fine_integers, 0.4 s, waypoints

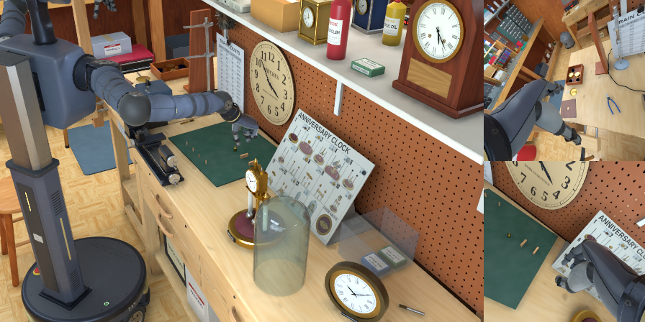R 276 -640 186, 5 7 -100, 88 -48 1, 14, tips 14 26 125, 15 67 125, 6 43 74, -10 40 66, -21 39 59. L 540 176 456, 0 0 -100, -100 0 0, 96, tips 15 12 123, 21 -106 124, 4 -106 125, -13 -107 122, -28 -104 102. Base. Camera -1114 -1381 1111, 74 40 -54, 48 -88 0
27577,-63991,18558,-26690,-15897,-1135,1386,1449,2629,12460,1535,6701,12530,622,4330,7397,-984,4003,6564,-2103,3859,5936,53994,17621,45636,-22214,22215,-5,9600,1507,1200,12309,2107,-10565,12424,400,-10619,12530,-1252,-10690,12154,-2812,-10437,10222,0,0,0

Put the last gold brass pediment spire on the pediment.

38556,-55884,12527,-26365,-16774,-432,1390,1464,2625,12458,1517,6775,12531,616,4327,7404,-990,3994,6566,-2071,3862,5935,54006,17605,45616,-22217,22217,-3,9600,1507,1200,12309,2107,-10565,12424,400,-10619,12530,-1252,-10690,12154,-2812,-10437,10222,0,1,4
